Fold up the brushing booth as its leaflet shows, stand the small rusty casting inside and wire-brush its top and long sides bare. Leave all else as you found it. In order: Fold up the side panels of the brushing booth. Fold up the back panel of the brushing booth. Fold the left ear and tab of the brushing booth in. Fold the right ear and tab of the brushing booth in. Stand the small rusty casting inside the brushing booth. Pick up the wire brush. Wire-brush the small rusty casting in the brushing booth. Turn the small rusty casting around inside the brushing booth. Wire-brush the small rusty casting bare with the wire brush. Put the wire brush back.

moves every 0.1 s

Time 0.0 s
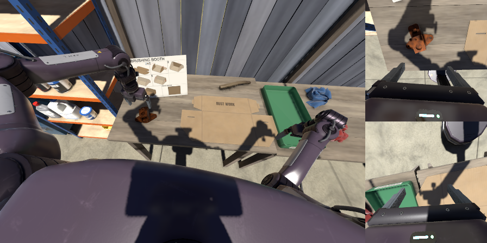C560 R644659310500600500402500520110e578616248 L437643359500600500598500480110e394547305

R500499499 L500499499
hold
R499500502500500499500
R499502507500499497500
R499503512500499496500
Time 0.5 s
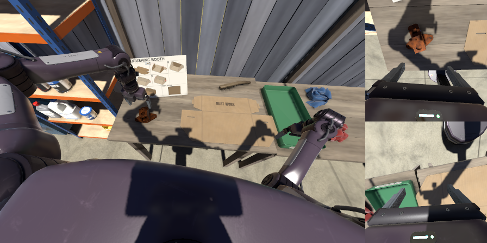C560 R644660311502600500402502519110e578616248 L437643359500600500598500480110e394547305

R497504517500499494500
R496505522501499492500
R494507525501498492500
R491509529502497491500
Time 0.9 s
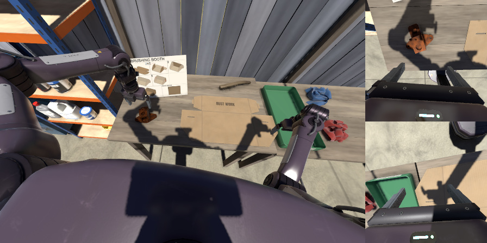C560 R642662321513599500402512517110e580615249 L437643359500600500598500480110e394547305

R488512531503497490500e507496503
R483513534504496490500e509495504
R477503545507491491500e508493509
R468482560511483491500e508489517
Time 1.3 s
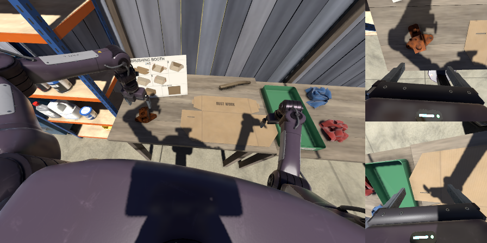C560 R635666338527596508404527510110e583613251 L437643359500600500598500480110e394547305

R457464571513476491500e509485522
R447457570513473491500e510482525
R440460561511473493500e510481525
R440469549511478497500e511479524
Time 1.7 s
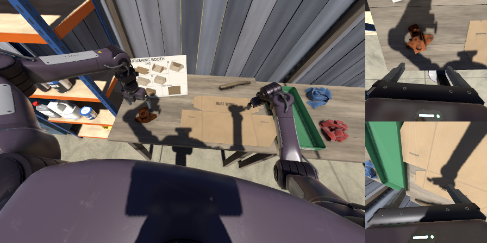C560 R613651368532588536411540480110e588606260 L437643359500600500598500480110e394547304

R449482535511486503500e513478520 L500499498
R460494520509493509500e515477516
R469503507504497513500e514477514
R475508496500500514500e513477513
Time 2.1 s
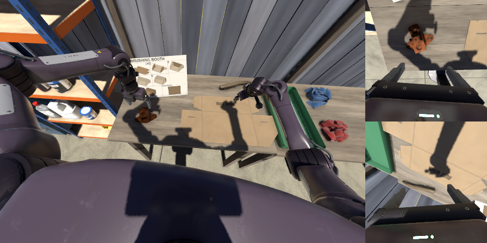C560 R594648379518585549410534473110e594597266 L437643358500600500598500480110e394547304

R481511487496502514500e513477511
R489514479492505514500e512478511
R496515473489508513500e511478509
R503514468487510512500e509480508
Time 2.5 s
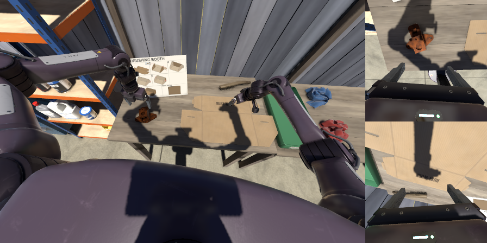C560 R588653373505591542404516477110e601587269 L437643358500600500598500480110e394547304

R508511465486511510500e508480507
R511510463486513508500e507482506
R513507464486514507500e505484505
R514504466487514506500e504486506
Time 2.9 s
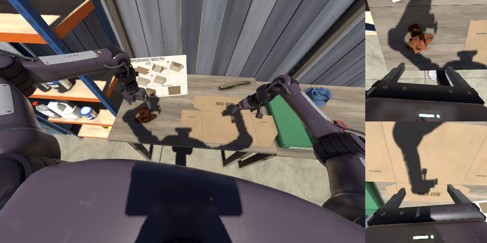C560 R592659358497597522400498494110e605580269 L437643358500600500598500480110e394547304

R514502469488513504500e503488505
R511501473489511503500e501490505
R509499478491509502500e499492506
R507498483494507501500e499495505
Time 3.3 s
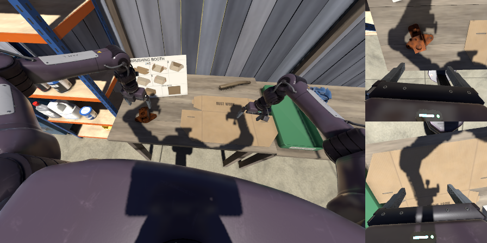C560 R598660345494600505401493515110e608575270 L437643358500600500598500480110e394547304

R504499488496505501500e498497504
hold
R500499498
hold
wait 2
